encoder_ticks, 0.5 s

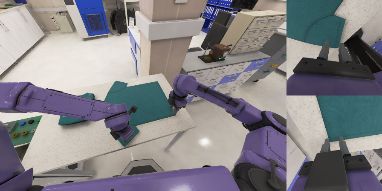R joints 67 60 116 123 -51 -127 4, 419 -214 46, 0 0 -100, 98 18 0, 32. L joints 123 33 68 138 84 81 24, 285 68 54, 0 0 -100, -75 -66 0, 32. Torso joints 631. Base. Head -5 50. Camera 127 -7 542, 64 -6 -77, -9 -100 0
2812,2730,3369,3449,1465,606,2099,32,3453,2427,2816,3623,3006,2969,2327,32,631,0,0,2048,1991,2616

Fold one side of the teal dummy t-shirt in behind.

2774,2731,3370,3449,1411,638,2073,32,3419,2408,2779,3624,2956,2931,2379,32,631,0,0,2048,1989,2616
